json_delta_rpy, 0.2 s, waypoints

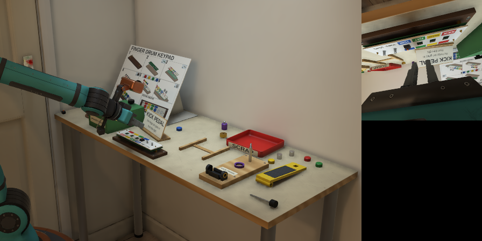R 511 -196 90, 81 -7 -58, 8 100 0, 21. Base. Camera -677 -1452 737, 71 62 -35, 66 -75 -1

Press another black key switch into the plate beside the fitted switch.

{"arm": {"position": {"x": 23.6, "y": 54.5, "z": 22.1}, "rotation": {"roll": 0.0, "pitch": 0.0, "yaw": 9.0}}, "base": {"forward": 0.2, "left": 0.0, "turn_left": 0.0}}
